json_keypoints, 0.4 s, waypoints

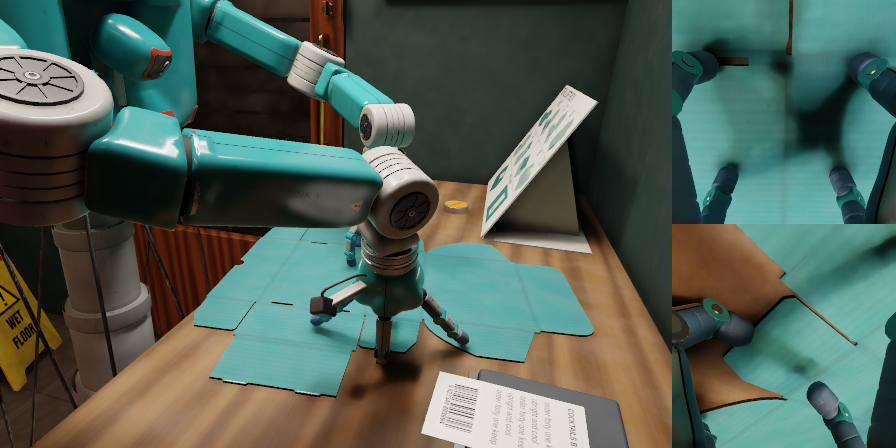R 529 -158 11, 0 32 -95, 0 95 33, 48, tips 0 -32 112, 90 0 114, 0 30 111, -90 0 114. L 492 73 15, 0 0 -100, 70 72 -1, 101, tips 0 57 123, 58 0 123, 0 -57 124, -57 0 123. Base. Camera 563 -654 340, -19 92 -35, 98 20 1
{"right": {"points": [529.1, -196.9, 124.3, 528.7, -190.2, -0.3, 528.6, -125.6, 22.0], "thumb": [0.0, -31.6, 112.2], "index": [89.8, 0.0, 113.9], "middle": [0.0, 30.1, 111.2], "ring": [-90.0, 0.0, 113.8]}, "left": {"points": [492.1, 73.0, 134.8, 533.8, 115.8, 14.5, 449.5, 29.4, 15.1], "thumb": [0.0, 56.9, 123.2], "index": [57.9, 0.0, 123.4], "middle": [0.0, -57.2, 123.5], "ring": [-56.8, 0.0, 123.2]}, "base": [0.0, 0.0, 0.000]}

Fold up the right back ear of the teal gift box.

{"right": {"points": [529.7, -225.0, 121.0, 528.5, -178.4, 7.2, 528.6, -134.3, 37.9], "thumb": [0.0, -27.1, 112.6], "index": [94.4, 0.0, 109.9], "middle": [0.0, 29.9, 111.1], "ring": [-94.4, 0.0, 109.9]}, "left": {"points": [490.6, 75.1, 124.1, 532.6, 117.0, 3.7, 448.9, 31.1, 4.4], "index": [52.9, 0.0, 124.3], "middle": [0.0, -56.4, 124.0], "ring": [-61.1, 0.0, 123.1]}, "base": [0.1, 0.0, 0.000]}
